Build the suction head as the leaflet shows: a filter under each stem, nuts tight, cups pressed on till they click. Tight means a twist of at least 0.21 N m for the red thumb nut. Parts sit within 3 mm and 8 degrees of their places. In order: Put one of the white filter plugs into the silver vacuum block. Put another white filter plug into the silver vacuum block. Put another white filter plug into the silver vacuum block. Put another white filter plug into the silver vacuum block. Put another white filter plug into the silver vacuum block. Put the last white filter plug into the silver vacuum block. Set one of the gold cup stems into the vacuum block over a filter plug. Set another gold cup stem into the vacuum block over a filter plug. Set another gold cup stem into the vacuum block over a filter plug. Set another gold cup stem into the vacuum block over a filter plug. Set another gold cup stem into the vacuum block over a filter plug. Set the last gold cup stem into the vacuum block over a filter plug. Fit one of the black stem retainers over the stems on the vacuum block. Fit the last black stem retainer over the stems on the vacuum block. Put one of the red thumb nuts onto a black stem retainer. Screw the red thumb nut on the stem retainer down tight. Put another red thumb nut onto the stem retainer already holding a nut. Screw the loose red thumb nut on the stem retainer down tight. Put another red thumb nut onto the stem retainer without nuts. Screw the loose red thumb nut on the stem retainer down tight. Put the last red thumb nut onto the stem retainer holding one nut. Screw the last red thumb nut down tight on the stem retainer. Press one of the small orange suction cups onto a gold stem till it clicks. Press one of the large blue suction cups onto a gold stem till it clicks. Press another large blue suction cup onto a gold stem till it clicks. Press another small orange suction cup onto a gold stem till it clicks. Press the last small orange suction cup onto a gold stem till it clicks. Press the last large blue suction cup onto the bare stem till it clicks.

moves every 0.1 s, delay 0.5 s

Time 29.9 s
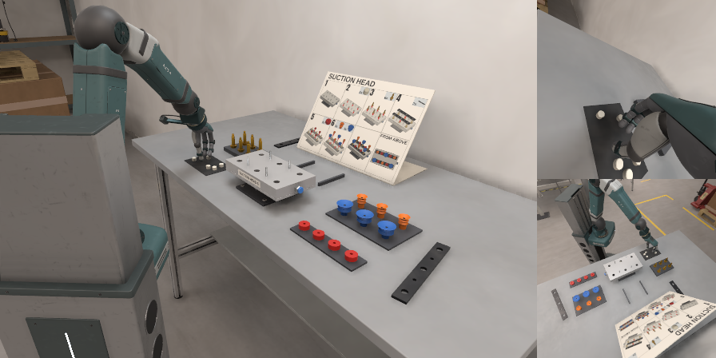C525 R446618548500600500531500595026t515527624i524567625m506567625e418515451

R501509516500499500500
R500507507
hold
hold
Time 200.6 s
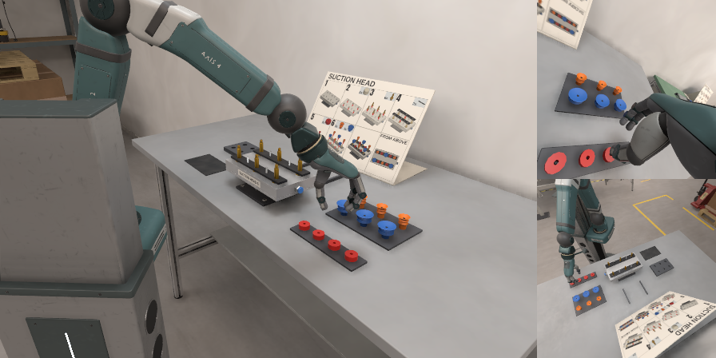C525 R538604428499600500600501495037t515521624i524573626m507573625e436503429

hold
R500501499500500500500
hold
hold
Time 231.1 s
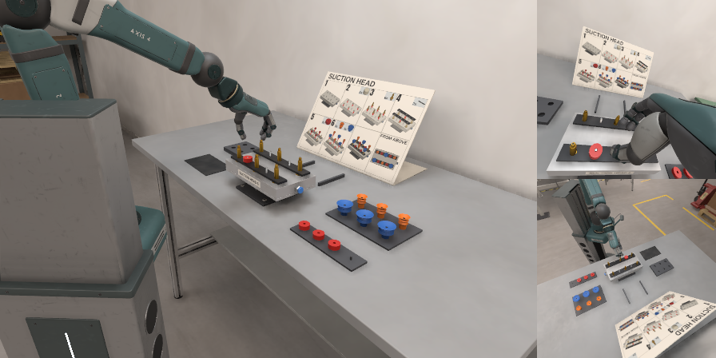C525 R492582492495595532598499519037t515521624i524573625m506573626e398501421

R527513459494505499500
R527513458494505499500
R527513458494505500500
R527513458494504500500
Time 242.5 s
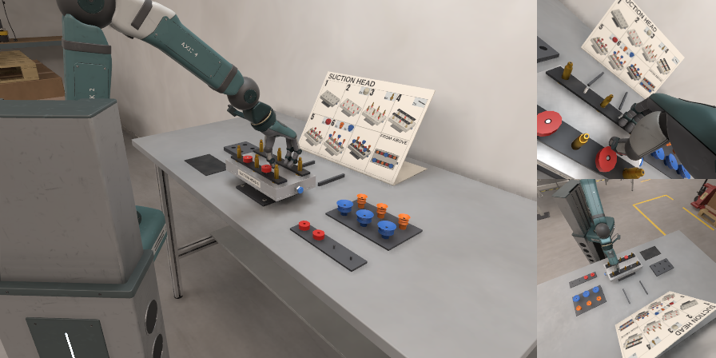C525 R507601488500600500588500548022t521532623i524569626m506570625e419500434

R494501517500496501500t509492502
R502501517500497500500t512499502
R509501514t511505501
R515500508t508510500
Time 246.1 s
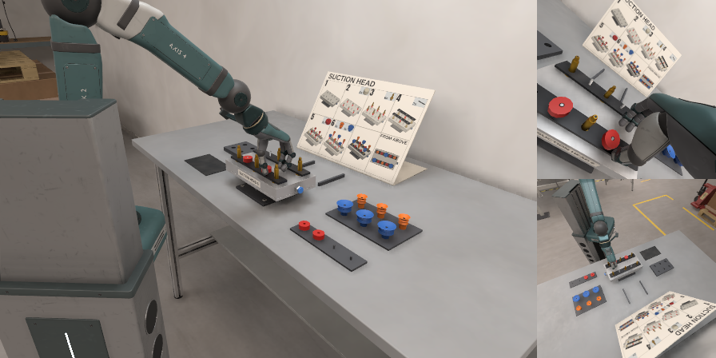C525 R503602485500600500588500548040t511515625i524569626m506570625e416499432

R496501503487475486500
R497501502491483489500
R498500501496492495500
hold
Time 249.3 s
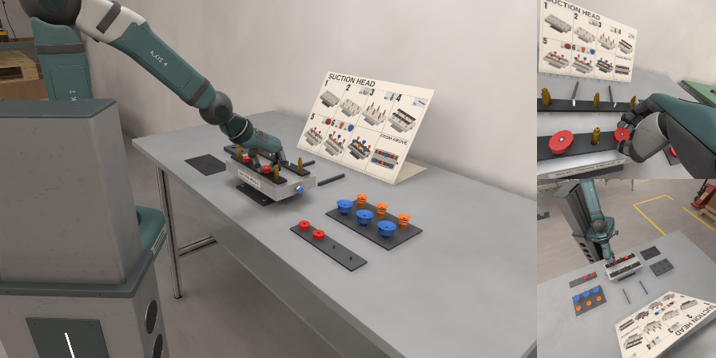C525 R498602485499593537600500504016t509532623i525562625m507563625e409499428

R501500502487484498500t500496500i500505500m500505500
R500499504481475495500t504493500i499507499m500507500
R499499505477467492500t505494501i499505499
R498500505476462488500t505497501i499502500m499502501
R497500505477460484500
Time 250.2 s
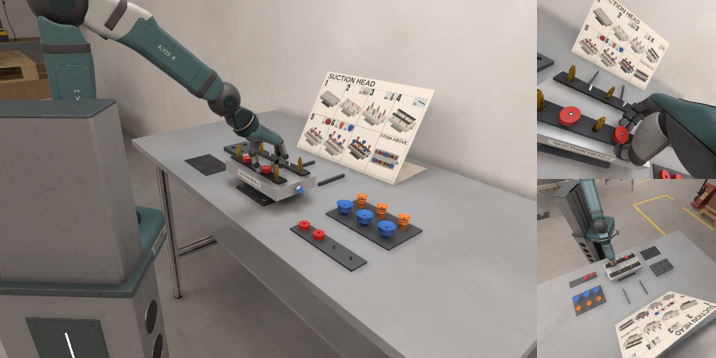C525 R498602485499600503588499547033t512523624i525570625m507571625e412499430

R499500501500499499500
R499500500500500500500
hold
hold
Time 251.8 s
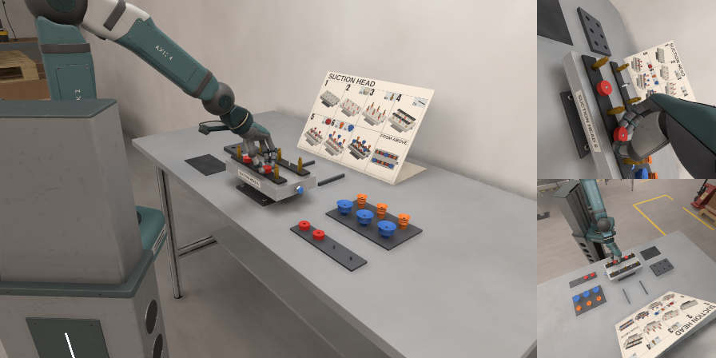C525 R498602486525595483557500582021t515529624i524567626m506564625e411499429

R503500496515526509500t509532487i498487495m500484493
R502500496516526508500t510533486m500483493
R501500495517525507500i497486495
R501500495517525505500t513531487
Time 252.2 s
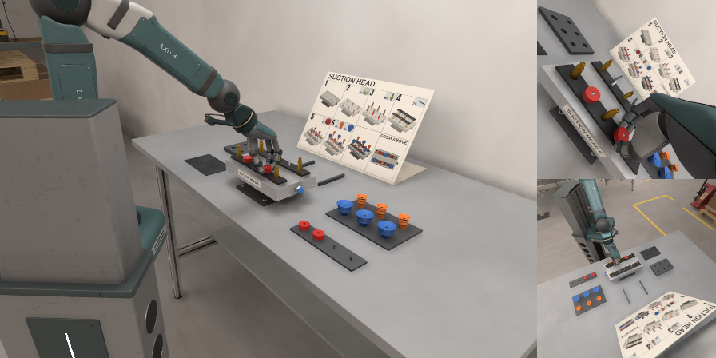C525 R498602486506600493578500562018t511530624i524562625m506564625e412499430

R500500495517523504500t515531487m498482492
R500500495516520502500
R500501496510512501500t517530487i496485494
hold
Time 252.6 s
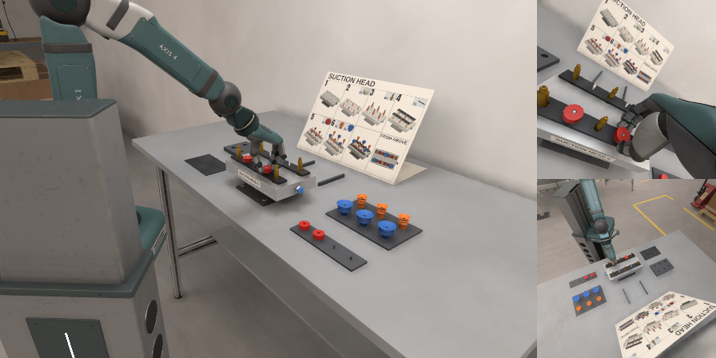C525 R498602486495599516595500530016t507532623i526561625m507564625e411499430

R501501497501502501500
Rt519531487i495484493
hold
Rt514524491i496487495m499487495
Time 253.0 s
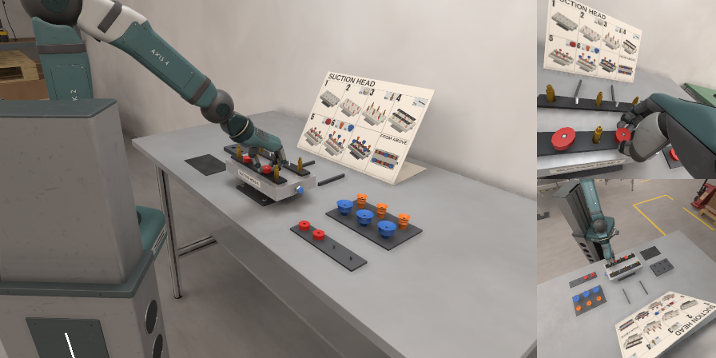C525 R498602485499593537600499504016t507532623i526562626m506564624e409499428

Rt504509498i500495499m500496499
Rt498499500i501500500m500502500
Rt499497500i501502500m500504500
Rt500495499i501504499m500506500
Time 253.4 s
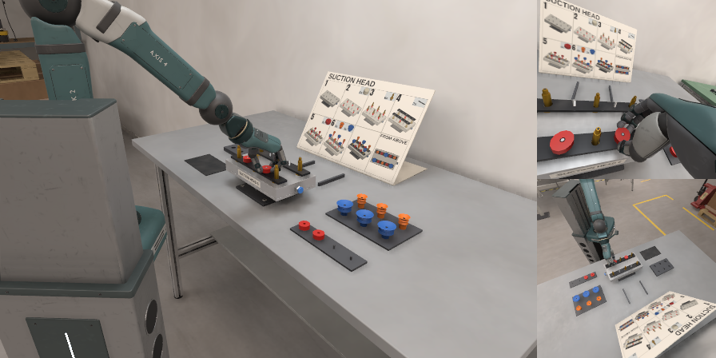C525 R498602485499593537600500503016t509532623i524563626m506563624e409499428

Rt504492500i500509499m500510501
R500500500t506493501i498507499m501511501
Rt506496502i498503500m501510502
Rt504499501m501508501
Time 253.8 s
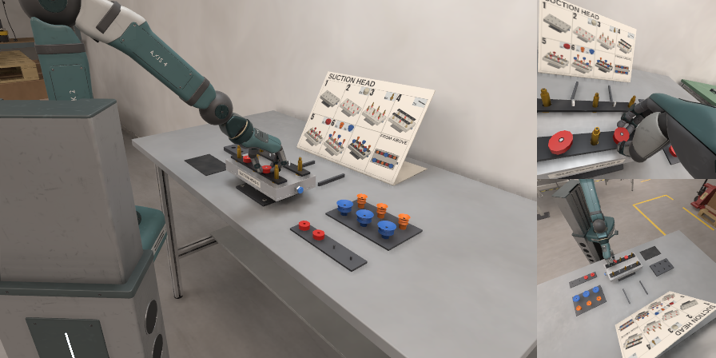C525 R498602485499593537600500503020t507530623i526565626m506565624e409499428

Rm500505502
Rm500499501
Rt501500500m500493500
Rm500493499
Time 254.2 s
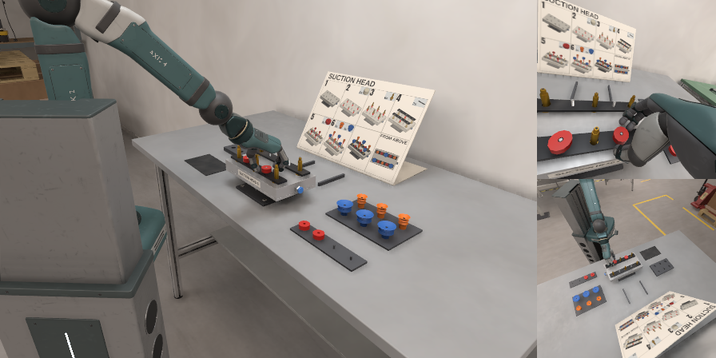C525 R498602485499593538600500503036t512522624i524572625m507574624e409499428

R500498500t501498500i500502500m500497499
R500491500
R500483500
R500478500
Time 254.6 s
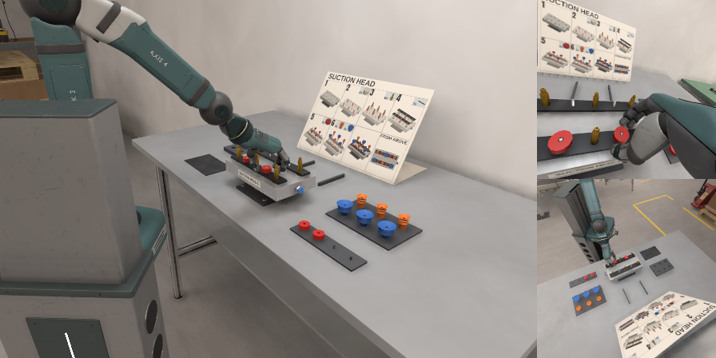C525 R498602485499593538600500503036t514522624i524571625m507576626e409499428

R500477500
R501475499
R503474495499500500500
R509479485496501499500
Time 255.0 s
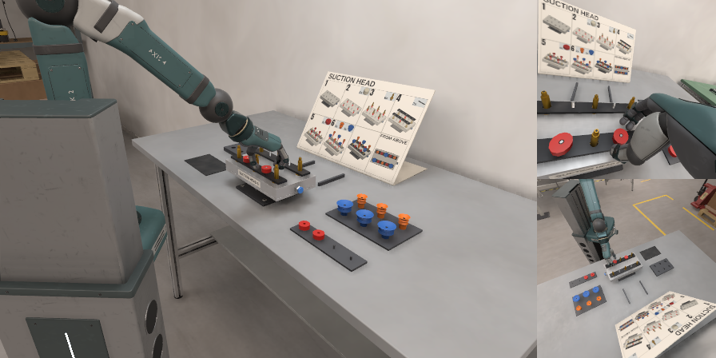C525 R498598485499593538600500503037t515521624i524573625m507573625e407499427

R516488475494501498500
R520500469492501498500
R522508467492501499500
R522513466492501499500
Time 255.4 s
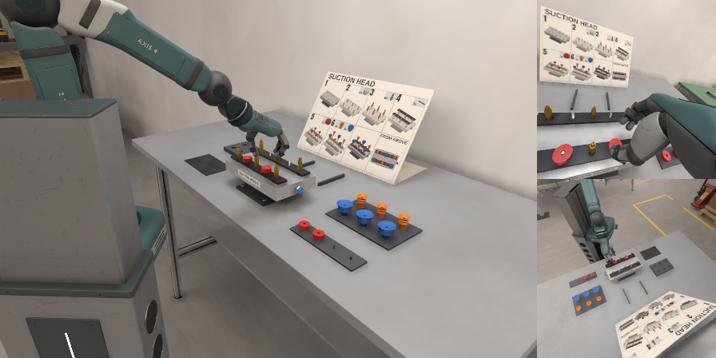C525 R498588484499593537600500502038t515520624i524573625m507573625e401500424

R522516465492501499500
R521517465492501500500
R521518465492501500500
R522519465492500500500
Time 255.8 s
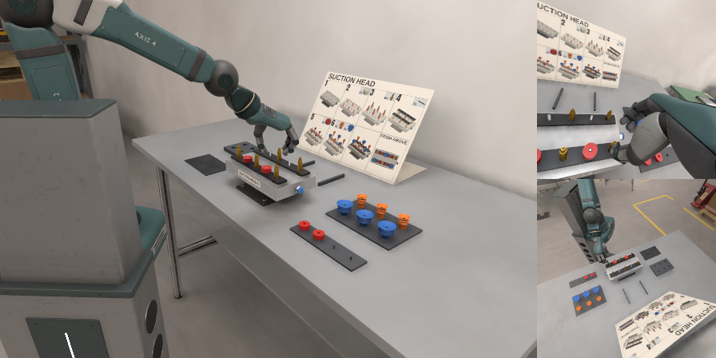C525 R506587472501596528600498501038t515520624i524573625m507573625e401500426

R522520465492500500500
R521522465492499500500
R520523466493499500500
R518527469493499501500
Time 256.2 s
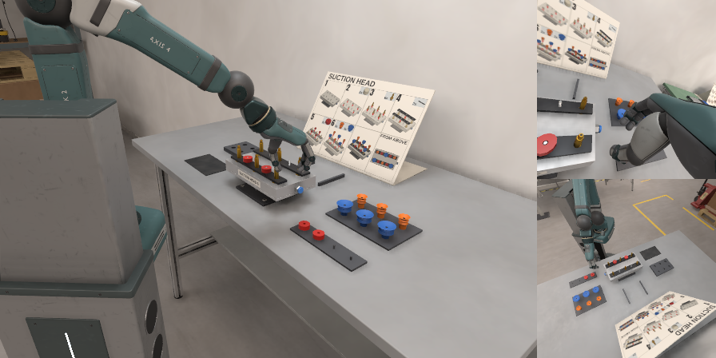C525 R514594458502599517600498500038t515520624i524573625m507573625e410499429

R517530472494499501500
R511530481496499500500
R505525490
R501515495
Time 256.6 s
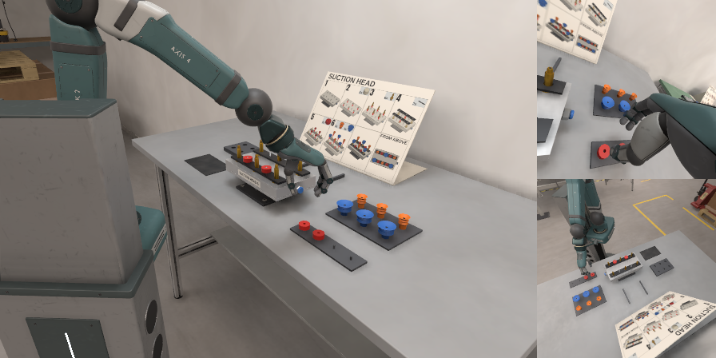C525 R523603445501600506600499501038t515520624i524573625m507573625e422500431

hold
R499501499500500500500
hold
R500500500
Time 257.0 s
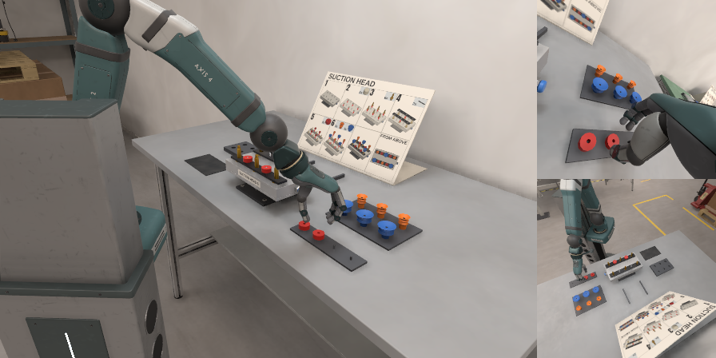C525 R528615437500600500600500502038t515520624i524573625m507573625e434502430

hold
hold
hold
R500507500
R501514500
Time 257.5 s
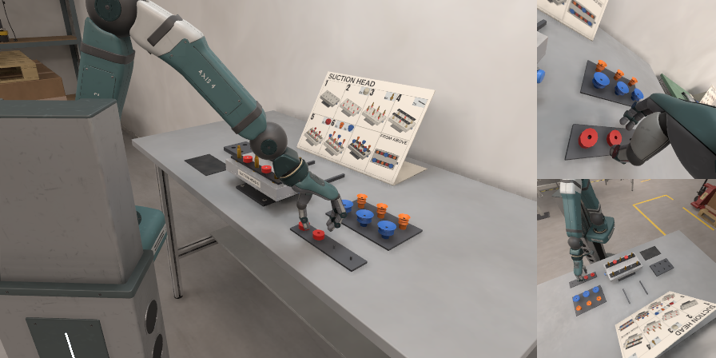C525 R528616436500600500600500502038t515520624i524573625m507573625e435503430

R501516500
R500512500
R500507500
hold
R500500500
hold
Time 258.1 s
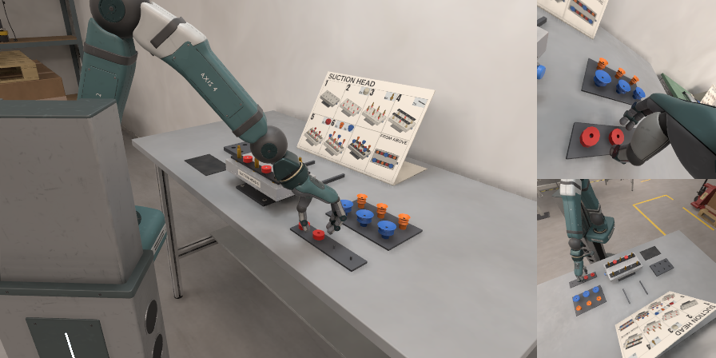C525 R528620436500600500600500502038t515520624i524573625m507573625e439504430

Rt500504500i500496500m500496500
hold
Rt500504500i500496500m500496500
Rt500504500i500496500m500496500
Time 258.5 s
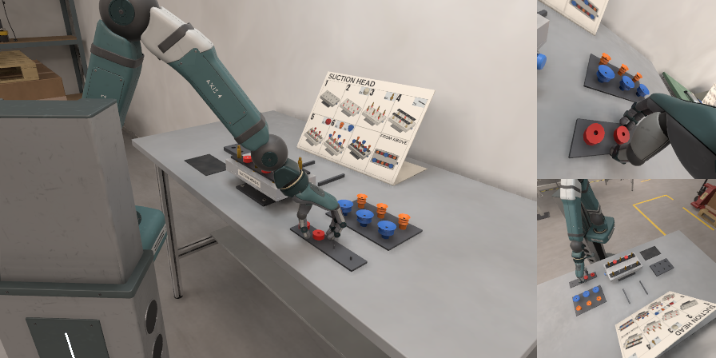C525 R528622436500600500600500502038t515520624i524573625m507573625e440504430

Ri500496500m500496500
Rt500503500i500496500m500496500
Rt500503500i500496500m500496500
Rt500504500i500495500m500496500
Rt500499500i499500500m500495500
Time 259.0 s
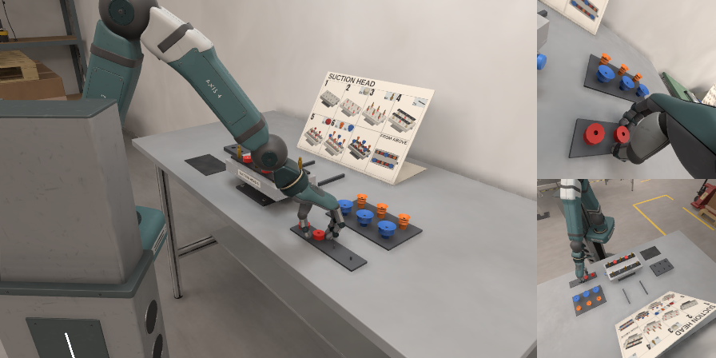C525 R528622436500600500600500502029t515524624i524569625m507569625e440504430

Rt500504499i499499499m499499499
Rt501510498i499497499m499498499
Rt501512497i499495499m499497498
Rt500509498i499496499m500497499
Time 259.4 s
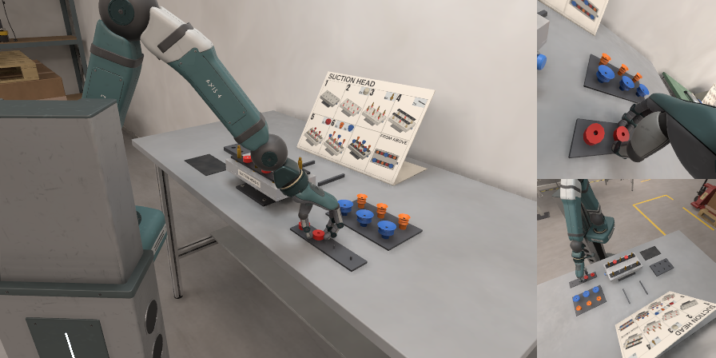C525 R528622436500600500600500502022t515527624i525564626m507564625e440504430

R500498500t500509498i499494499m500496499
R500491500
R500481501m500495498
R499471503500499500500
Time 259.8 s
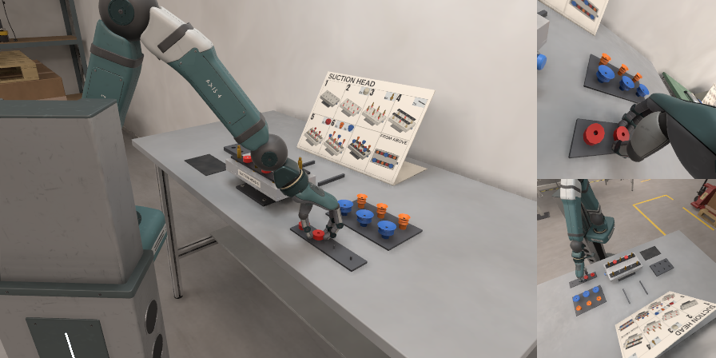C525 R528622436500600500600500502020t516529624i524565625m506563625e440504430

R497464508500498500500t501510497
R493460520500495500500i499494498
R489461532500492500500
R485466542500489500500t501511497m500495498
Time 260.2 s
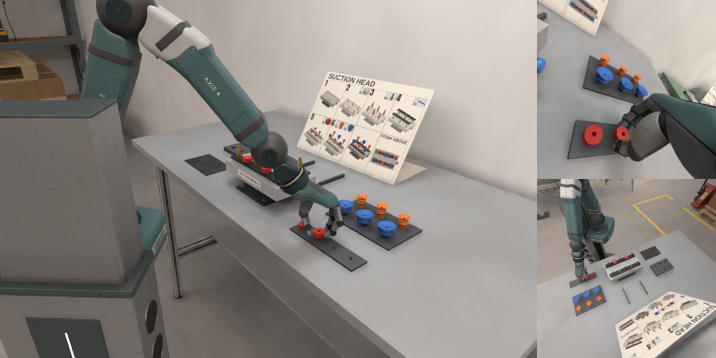C525 R528618436500600500600500502020t515529624i524564626m506563625e437503430

R484472548500488501500t501513497i499493498
R483478551500487501500
R482481554500487501500
R481483555501486500500
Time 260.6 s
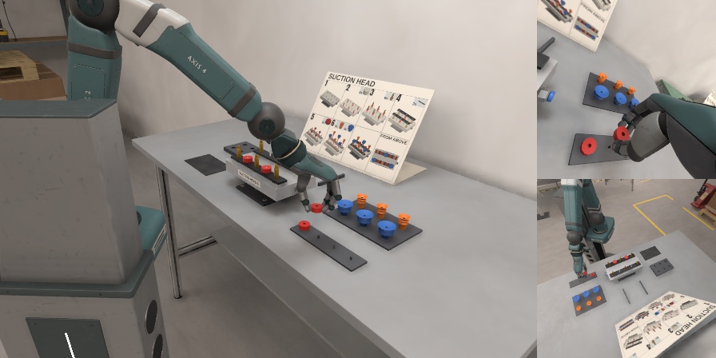C525 R525603444501600500600499509020t515528624i523564625m506563625e424500431

R480485556501486500500
R480486557501486500500
R480486557501486501500
R480488557500486501500
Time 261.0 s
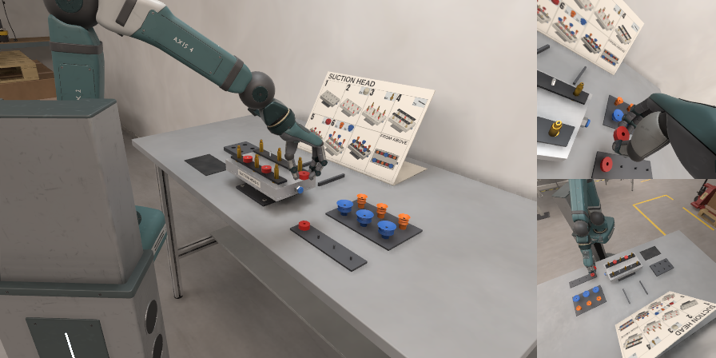C525 R519592463500600499596500527019t515529624i523564625m506563625e416499431

R480491558500486500500
R479498558501486500500
R480507556501488500500
R483520545501490501500
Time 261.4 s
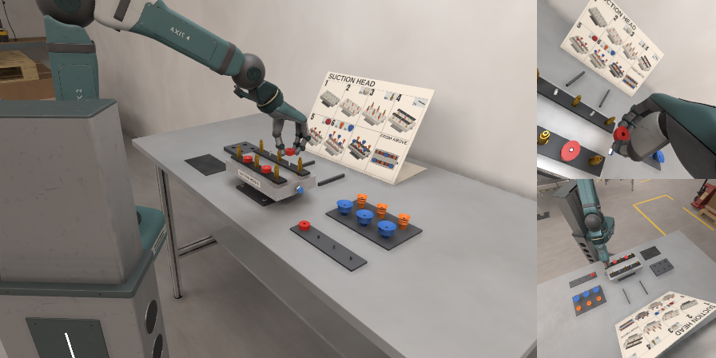C525 R511586485500600500589500546019t515529624i523564625m506563625e415499431

R488531532501494501500
R492532518501497500500
R496524508
R498513502
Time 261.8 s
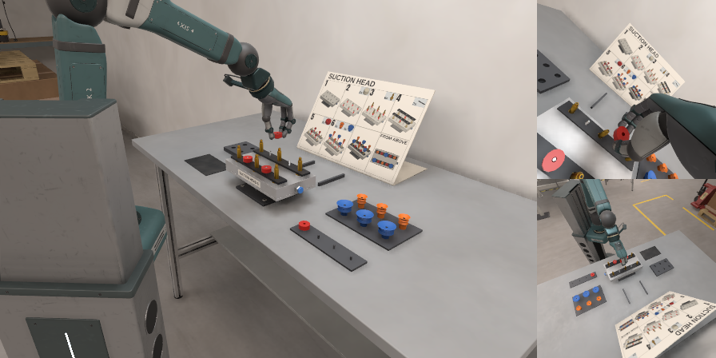C525 R504585507500600499578500562019t515529624i523564625m506563625e419500435

hold
hold
hold
hold
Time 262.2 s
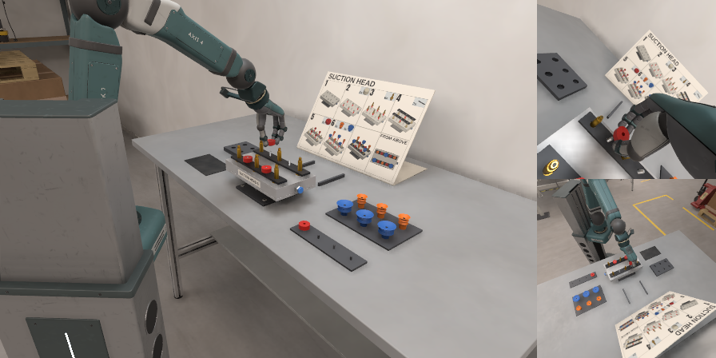C525 R501596515500600500574500567019t515529624i523564625m506563625e424501441

R500501500
R500502500
R500503500
R500504500
R500506500
R500507500
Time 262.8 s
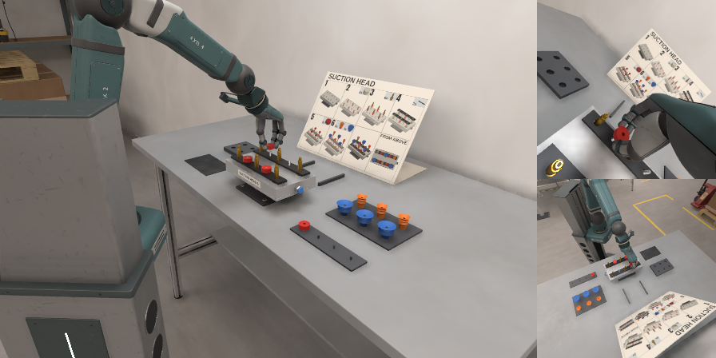C525 R501597515500600500574500567019t515529624i523564625m506563625e425501442

R500507500
R500506500
R500504500
hold
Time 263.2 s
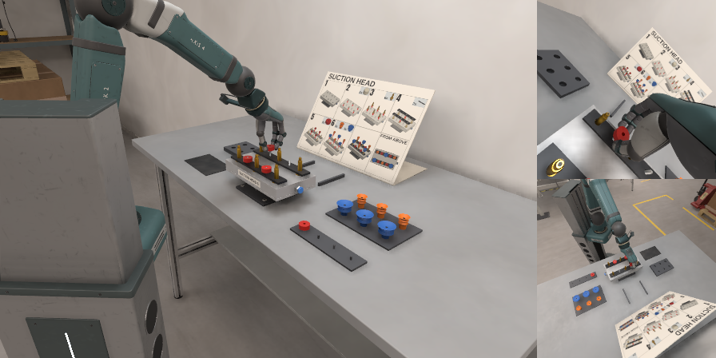C525 R501599515500600500574500567019t515529624i523564625m506563625e425501442

hold
Rt500509498i500495499m500496499
Rt500503499i500498499m500499499
Rt500499500i500501500m500501500
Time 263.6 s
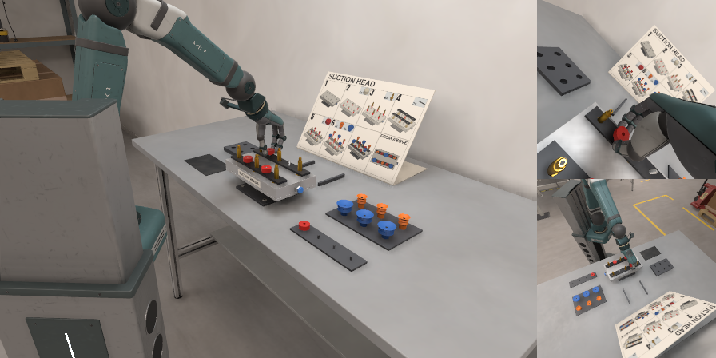C525 R501602515500600500574500567019t515529624i523564625m506563625e426502443

Rt500497500i499503500m500503500
Rt500495500i499505500m500505500
Ri500504500
Rt500498500m500503500
Rm500502500
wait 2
R504499504
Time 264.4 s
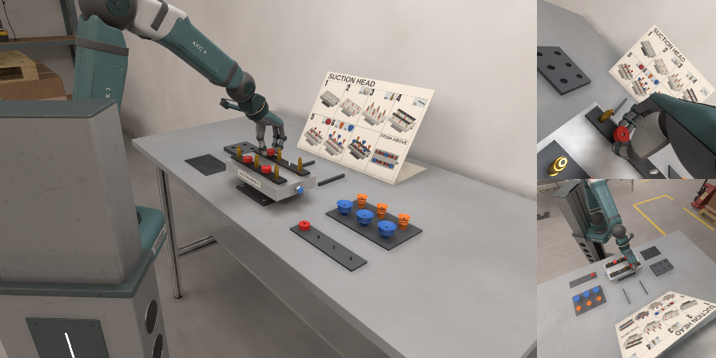C525 R501602515500600500574500567028t515525624i523568625m506567625e426502443

R507498508
R504499512500498500500
R499500515500497500500t501503500
R501500516t502507500
R507500515t503510499
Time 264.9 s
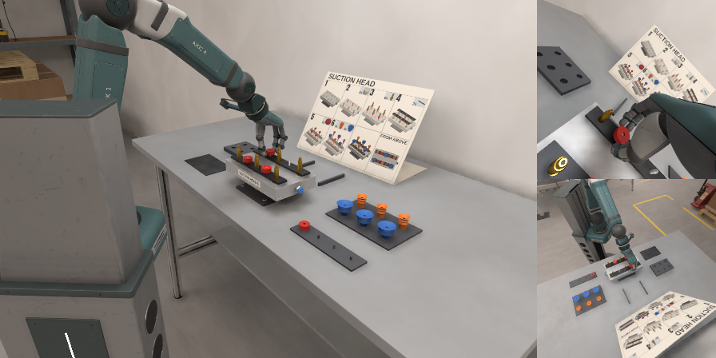C525 R501601516500600500574500567031t515523624i524570626m506570625e427502444

R514500510t501512499
R518500505500501499500t498514498
R517501497500503500500t495510498
R514500490500503500500t492506498
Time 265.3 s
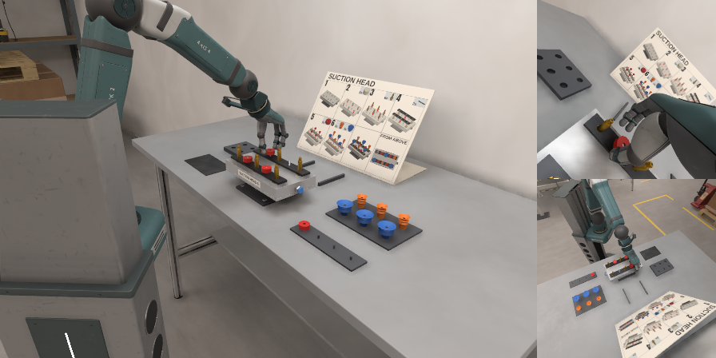C525 R502601521500600500572500569039t515515625i524570626m506570625e429503447

R506500485500503499500
R498500483500502499500t498497501
R492500485t500494501
R488501490t501491502
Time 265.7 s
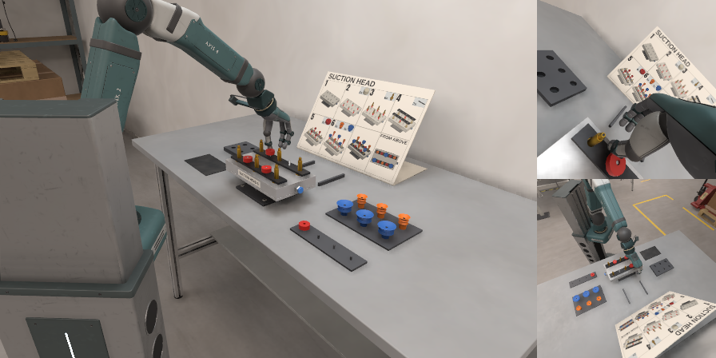C525 R508601523500600500574501567026t518529624i524570626m506570625e433504449

R485501498500499500500t503489502
R484501505500497500500t504490502
R487501511500496500500t508492502
R491501516500497500500t511497501
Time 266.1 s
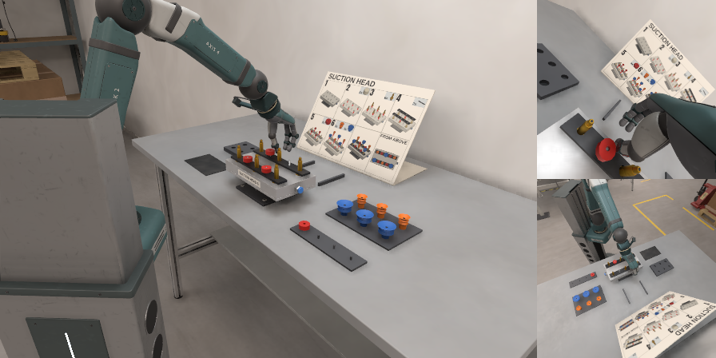C525 R508601517500600500576500565022t513532622i524570626m506570625e431503446

R499500517500498501500t510503501
R506500515t507506500
R513500510t502508499
R517500504500502500500t499508499
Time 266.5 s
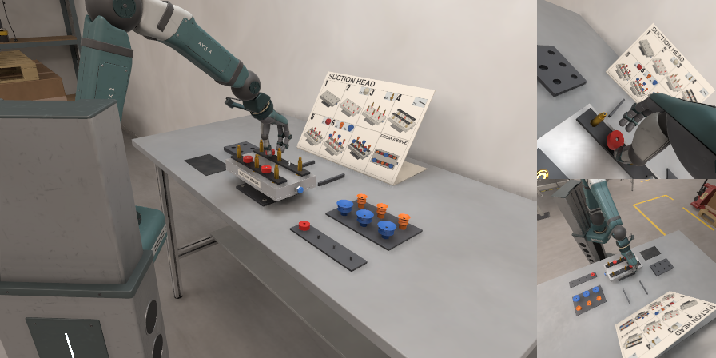C525 R503601518501600500574500568037t510517625i524570626m506570625e428502445

R517500497500503500500t497507499
R513501490500503499500t495505499
R506501484500503499500t493501500
R498501482500503500500t491498500
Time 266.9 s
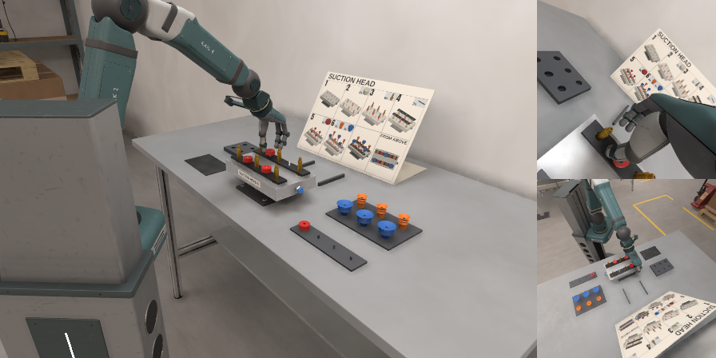C525 R504601523500600500572501569036t522518625i524570626m506570625e431504449

R491501484500501500500t491495501
R487501489t493491501
R484501497500498500500t497489502
R484501505500497500500t500489502
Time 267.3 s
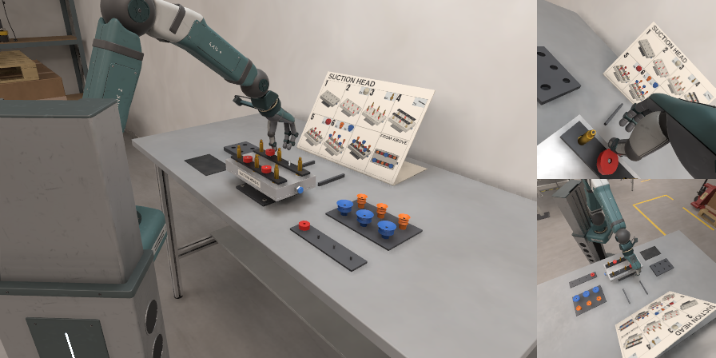C525 R510601520500600500575500566024t521530623i524570626m506570625e433504448

R487501511500496500500t504491502
R491501515500496500500t509496501
R498501516t511501501
R506500515t511507500
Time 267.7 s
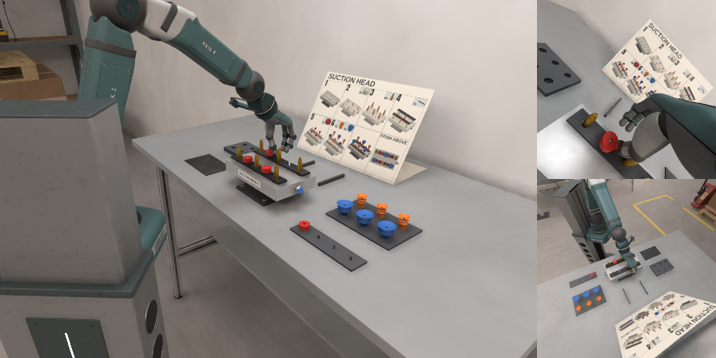C525 R506601516500600500576500565027t509528623i524570626m506570625e429503445

R513500511t507511499
R517500506500502500500t503514499
R517500497500503500500t497514498
R514500490500503500500t495510499
